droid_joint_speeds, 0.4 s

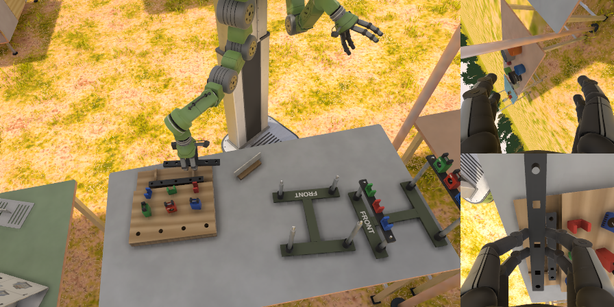R joints 70 -8 70 47 52 -137 23, 229 -616 101, 0 -1 -100, 75 -66 0, 19, tips 19 -17 145, 18 18 145, -18 17 145, -18 -18 145. L joints -25 -46 61 131 101 128 144, 406 194 312, 73 26 -63, -66 3 -75, 126, tips 18 74 147, 18 -74 147, -18 -74 147, -18 74 147. Torso joints 743. Base. Camera 914 -895 1139, -48 33 -81, 66 74 -9

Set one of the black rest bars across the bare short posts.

[-0.52, -0.02, 0.21, -0.09, 0.16, -0.18, 0.60, 0.97, 0.000, 0.000, 0.000, 0.000, 0.000, 0.000, 0.000, 0.000, 0.000, 0.000, 0.000, 0.000, 0.00, 0.08, -0.10, 0.04, -0.03, 0.04, -0.04, 0.00, 0.000, 0.000, 0.000, 0.000, 0.000, 0.000, 0.000, 0.000, 0.000, 0.000, 0.000, 0.000, 0.005, 0.000, 0.000, 0.000]
